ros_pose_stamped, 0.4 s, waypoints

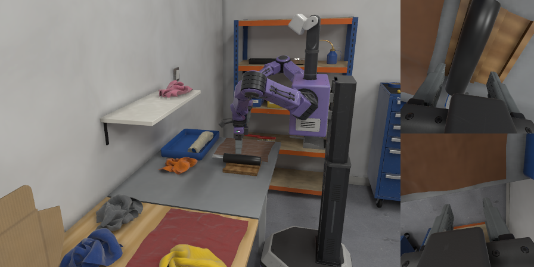R 419 -226 130, 3 0 -100, 100 -1 3, 50. L 370 159 93, 0 0 -100, -13 99 1, 70. Base. Camera 57 1772 732, 29 -90 -32, -95 -30 -3
right_pose: {position: {x: 0.4185, y: -0.2260, z: 0.1303}, orientation: {x: 0.710, y: 0.704, z: 0.014, w: 0.011}}
right_gripper: {position: 0.0500}
left_pose: {position: {x: 0.3702, y: 0.1591, z: 0.0935}, orientation: {x: 0.065, y: -0.998, z: -0.002, w: 0.000}}
left_gripper: {position: 0.0698}
base: {forward: 0.0000, left: 0.0000, turn_left: 0.000}

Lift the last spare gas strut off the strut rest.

right_pose: {position: {x: 0.3971, y: -0.2439, z: 0.1327}, orientation: {x: 0.711, y: 0.704, z: 0.002, w: 0.000}}
right_gripper: {position: 0.0470}
left_pose: {position: {x: 0.3640, y: 0.1552, z: 0.0876}, orientation: {x: -0.005, y: -1.000, z: -0.002, w: 0.000}}
left_gripper: {position: 0.0668}
base: {forward: 0.0002, left: 0.0000, turn_left: 0.000}
